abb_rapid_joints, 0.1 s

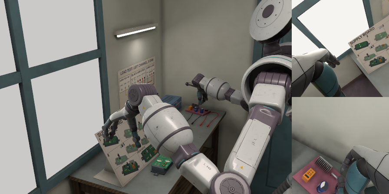R joints 51 37 1 67 -4 -93 72, 708 -740 69, -2 2 -100, -4 -100 -2, 4, tips 25 41 133, 27 75 135, 8 54 93. L joints 21 60 23 123 61 -89 18, 561 505 342, 0 0 -100, -100 0 0, 119, tips 21 14 152, 30 -130 154, 6 -130 154. Torso joints 496. Base. Camera -128 1399 905, 51 -80 -32, -85 -53 -3
T_ROB_R: MoveAbsJ [50.8,36.7,1.1,66.7,-4.0,-92.8,72.4], vmax, fine, tool0;
T_ROB_R: g_MoveTo 3.6;
T_ROB_R: Set_thumb [24.6,40.5,133.1];
T_ROB_R: Set_index [26.6,75.0,134.9];
T_ROB_R: Set_middle [8.3,54.1,92.6];
T_ROB_L: MoveAbsJ [20.5,60.3,23.2,123.1,60.9,-88.6,18.1], vmax, fine, tool0;
T_ROB_L: g_MoveTo 119.0;
T_ROB_L: Set_thumb [21.4,13.5,151.9];
T_ROB_L: Set_index [29.9,-129.6,153.6];
T_ROB_L: Set_middle [5.8,-130.1,154.5];
Set_torso [495.8];
Set_base [0.0,0.0,0.0];

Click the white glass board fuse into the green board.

T_ROB_R: MoveAbsJ [50.8,36.7,0.9,65.3,-4.5,-90.8,72.7], vmax, fine, tool0;
T_ROB_R: Set_thumb [24.5,40.6,133.1];
T_ROB_R: Set_index [27.0,75.5,134.8];
T_ROB_R: Set_middle [8.3,54.0,92.6];
T_ROB_L: MoveAbsJ [20.5,60.2,23.3,123.1,60.9,-88.7,18.0], vmax, fine, tool0;
